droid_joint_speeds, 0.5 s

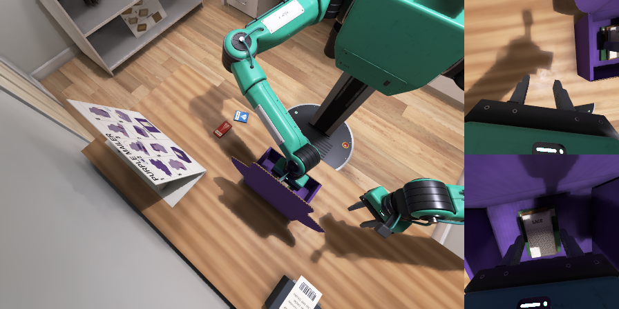R joints 89 15 -103 89 -101 75 -103, 622 3 861, 17 -1 -98, -1 -100 1, 66. L joints 95 53 -95 111 85 -79 39, 582 241 967, 19 -7 -98, -35 -94 0, 45. Torso joints 604. Base. Camera 864 -19 1628, -26 -23 -94, -65 76 -1

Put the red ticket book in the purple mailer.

[0.23, 0.28, 0.09, 0.25, 0.23, 0.17, -0.08, 0.31, 0.00, 0.00, 0.00, 0.00, 0.01, -0.01, 0.00, 0.59, -0.003, 0.000, 0.000, 0.000]
